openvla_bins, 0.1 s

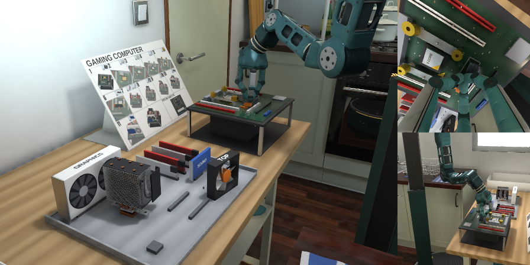R 164 -119 1130, -3 91 41, 84 25 -48, 0, tips 0 -8 152, 6 4 151, -7 4 151. Base. Camera 488, 0 -91 -41

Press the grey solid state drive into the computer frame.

128 128 128 128 128 128 0 128 128 128 128 128 128 128 128 128 128 128 128
